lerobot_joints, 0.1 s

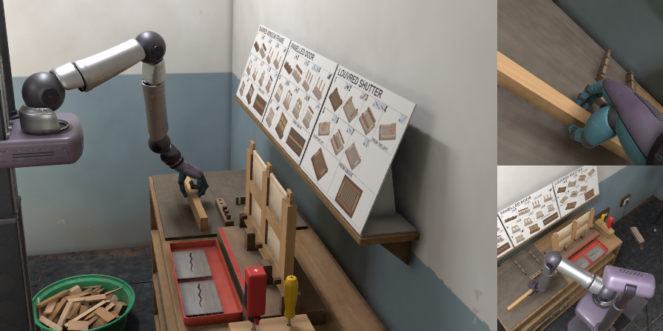R joints -20 73 12 97 45 -35 -26, 523 217 811, 0 0 -100, 100 -2 0, 32, tips 15 24 124, 24 72 125, 6 71 125, -10 40 65, -21 39 59. Torso joints 839. Camera 156 -1708 1653, 27 90 -35, 96 -28 3
{"j1.pos": -20.3, "j2.pos": 73.0, "j3.pos": 11.5, "j4.pos": 96.6, "j5.pos": 45.0, "j6.pos": -34.7, "j7.pos": -26.0, "grip.pos": 33, "thumb_x.pos": 15.2, "thumb_y.pos": 24.3, "thumb_z.pos": 123.5, "index_x.pos": 23.7, "index_y.pos": 71.5, "index_z.pos": 125.0, "middle_x.pos": 6.0, "middle_y.pos": 70.6, "middle_z.pos": 124.5, "ring_x.pos": -9.6, "ring_y.pos": 40.1, "ring_z.pos": 65.4, "little_x.pos": -21.1, "little_y.pos": 39.1, "little_z.pos": 59.0, "t1.pos": 839.1}

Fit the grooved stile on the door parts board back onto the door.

{"j1.pos": -20.3, "j2.pos": 73.3, "j3.pos": 11.6, "j4.pos": 96.4, "j5.pos": 44.8, "j6.pos": -34.8, "j7.pos": -25.8, "grip.pos": 35, "thumb_x.pos": 15.3, "thumb_y.pos": 22.3, "thumb_z.pos": 124.5, "index_x.pos": 23.7, "index_y.pos": 71.5, "index_z.pos": 126.0, "middle_x.pos": 6.0, "middle_y.pos": 71.6, "middle_z.pos": 125.5, "ring_x.pos": -9.6, "ring_y.pos": 40.1, "ring_z.pos": 66.4, "little_x.pos": -21.1, "little_y.pos": 39.1, "little_z.pos": 60.0, "t1.pos": 839.2}
